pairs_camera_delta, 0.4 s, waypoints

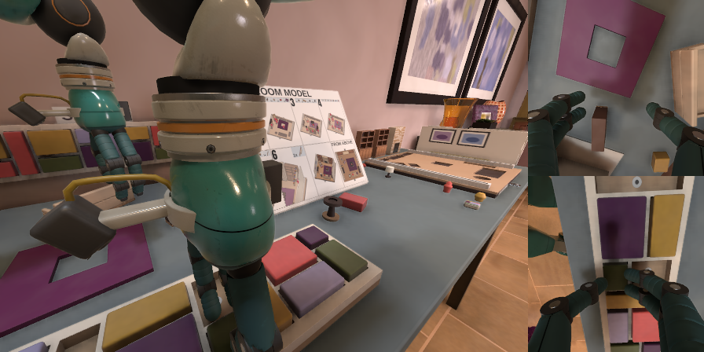R -28 122 163, 0 94 34, -53 -29 80, 21, tips 0 -19 145, 12 18 147, -12 18 147. L -255 11 329, 0 94 35, -80 -21 56, 78, tips 0 48 145, 12 -47 147, -12 -47 146. Base. Camera 226, 0 -94 -33

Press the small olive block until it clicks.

R: position x=+1 y=+9 z=+3 grip=-6 thumb thumb_x=+0 thumb_y=+5 thumb_z=-2 index index_x=+0 index_y=-5 index_z=-2 middle middle_x=+0 middle_y=-5 middle_z=-2 | L: thumb thumb_x=+0 thumb_y=+0 thumb_z=+0 index index_x=+0 index_y=+0 index_z=+0 middle middle_x=+0 middle_y=+1 middle_z=+0
